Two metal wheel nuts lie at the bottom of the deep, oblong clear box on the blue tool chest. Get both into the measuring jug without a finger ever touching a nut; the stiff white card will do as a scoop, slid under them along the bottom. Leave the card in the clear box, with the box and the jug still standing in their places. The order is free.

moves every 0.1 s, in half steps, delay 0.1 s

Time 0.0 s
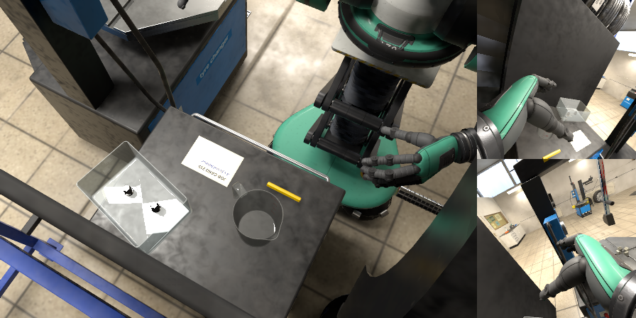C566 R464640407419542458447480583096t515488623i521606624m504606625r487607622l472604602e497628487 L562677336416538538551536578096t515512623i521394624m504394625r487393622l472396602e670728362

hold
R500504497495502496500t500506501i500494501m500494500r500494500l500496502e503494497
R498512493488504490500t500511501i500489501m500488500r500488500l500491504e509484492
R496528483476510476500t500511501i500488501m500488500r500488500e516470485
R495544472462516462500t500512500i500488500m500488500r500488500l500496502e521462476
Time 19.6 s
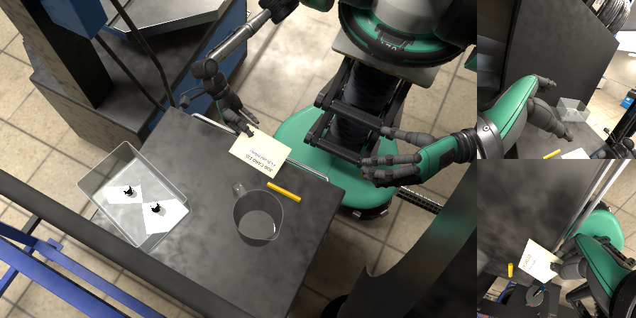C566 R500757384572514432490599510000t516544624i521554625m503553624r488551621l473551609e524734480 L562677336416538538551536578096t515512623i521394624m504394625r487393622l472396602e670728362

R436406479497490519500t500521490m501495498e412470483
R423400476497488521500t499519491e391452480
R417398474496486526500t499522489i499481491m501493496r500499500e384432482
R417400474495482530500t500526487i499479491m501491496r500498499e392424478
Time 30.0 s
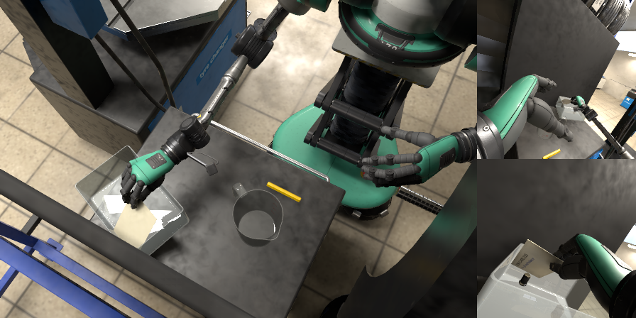C566 R431730326448566445447425460000t516544624i521553625m503553625r488543619l473551609e504731438 L562677336416538538551537578096t515512623i521394624m504394625r487393622l472396602e670728362

R503504503
R508502507
R511500509t504533482r500497499
R509498511t503530484i498479489m501488493r500498499
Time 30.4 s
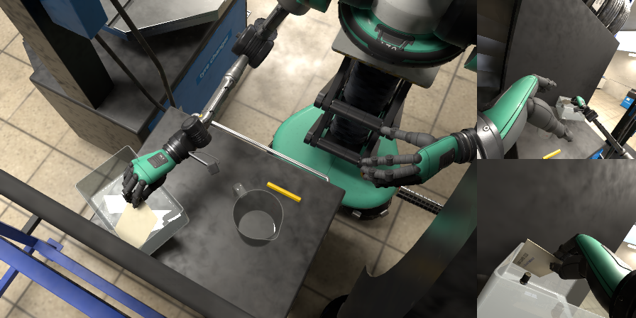C566 R432730327448566445447425460000t517543624i521553625m504553625r488546620l473551609e504732439 L562677336416538538551536578096t515512623i521394624m504394625r487393622l472396602e670728362

R508498507t502523490i498483492m501491495
Rr500502501
hold
R500498500t500524489i496485492
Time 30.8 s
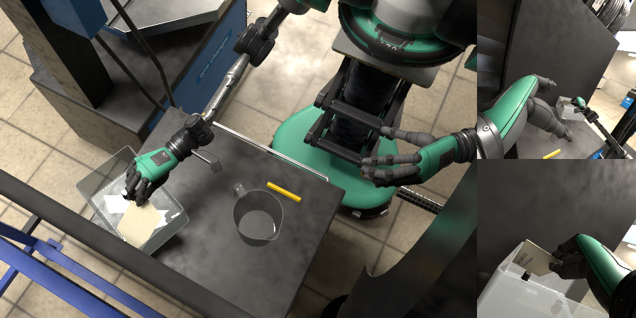C566 R433730328448566446447425460000t518542625i525552625m504553624r488545620l473551609e505733441 L562677336416538538551537578096t515512623i521394624m504394625r487393622l472396602e670728362

hold
hold
Rt501526488i492488494
R504498501503502500500
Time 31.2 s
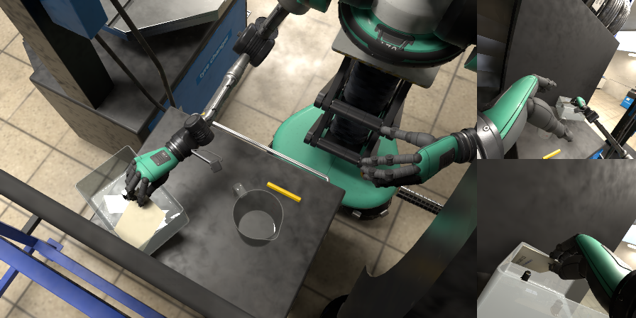C566 R433730328448566446447425460000t517541625i527550624m504553624r488546620l473551609e505732441 L562677336416538538551537578096t515512623i521394624m504394625r487393622l472396602e670728362

R510496501507506501500e497498497
R510494503511508499500
R505494507512504495500
R500494506513500488500t502525488i502483492
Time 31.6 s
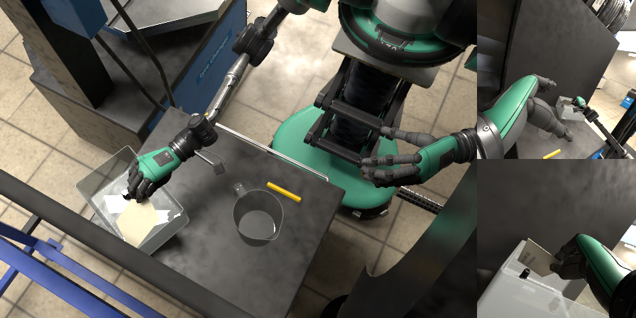C566 R435730328447569451445428458000t516542624i517553624m504552624r488545620l473551609e504732441 L562677336416538538551536578096t515512623i521394624m504394625r487393622l472396602e670728362

R496492502517500480500t503528487i502482492r500500499
R496492499521500476500t502530485i500481491
R496494499521498476500t502532483i497480490m501491495r500499500
R498496499514498480500t502536480i497479489m501490494
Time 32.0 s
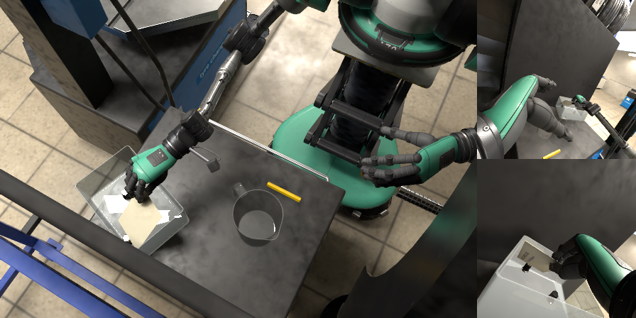C566 R435729329457581461436442450000t517542625i523552625m504552624r488545619l473551609e498728439 L562677336416538538551537578096t515512623i521394624m504394625r487393622l472396602e670728362

Rt502533483i497480490
R500498500503500497500t500526488i499484492m500493496r500502501
Rt500525489m500494497
Rr500501500
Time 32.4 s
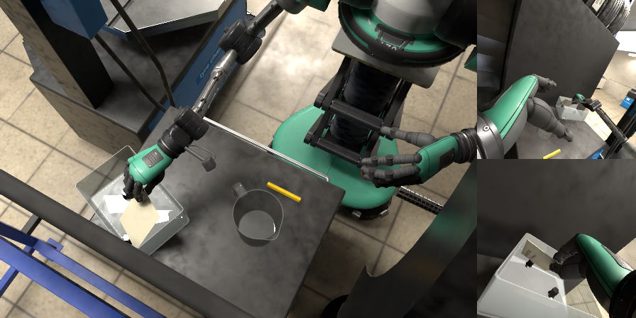C566 R435729329463586464433449447000t516542624i517552625m504551623r488545620l473551609e496725437 L562677336416538538551536578096t515512623i521394624m504394625r487393622l472396602e670728362

Ri503484493r500498499
hold
R503500503
R509500508
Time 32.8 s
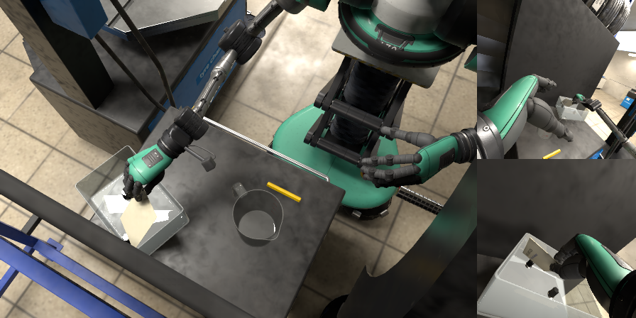C566 R435729329463586464433449447000t515542625i518553625m504551623r488545620l473551609e495725437 L562677336416538538551536578096t515512623i521394624m504394625r487393622l472396602e670728362

R514500512m501496498r500499499
R517500514
R520500517e499502523
R520502520503500497500
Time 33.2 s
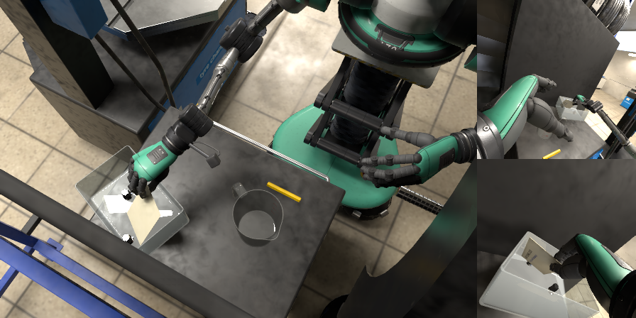C566 R438729332463586464433449447000t516542625i518553625m504551623r488545620l473551609e496726440 L562677336416538538551536578096t515512623i521394624m504394625r487393622l472396602e670728362

R520500520
R520500517504500495500t500525488i502483492r501499499
R508482507
R488456490
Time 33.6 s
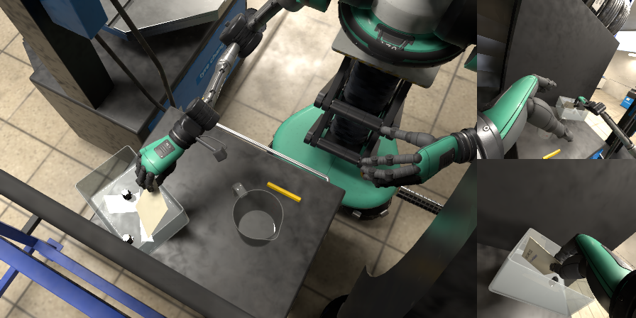C566 R442729335465587466432452446000t515542625i516553625m505551623r488545619l473551609e496726444 L562677336416538538551536578096t515512623i521394624m504394625r487393622l472396602e670728362

R472432474500502503500t500527487i503481491
R466424469
R474440475500502503500
R488470490i500482491m500496498
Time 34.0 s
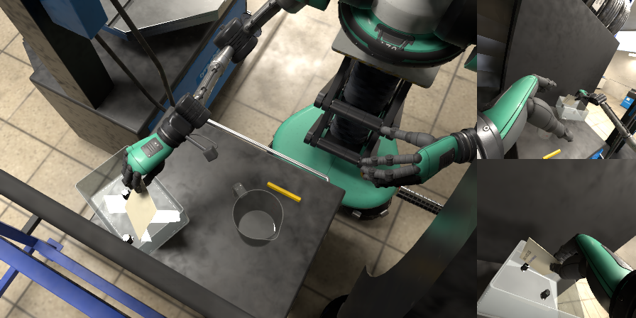C566 R436716330464587467431451446000t516542625i520553625m505552624r489545619l473551609e493722436 L562677336416538538551536578096t515512623i521394624m504394625r487393622l472396602e670728362

Rt500528486m500495498
hold
Ri498484493m500493497
R502502501503498497500t499526488i498486494m500493497
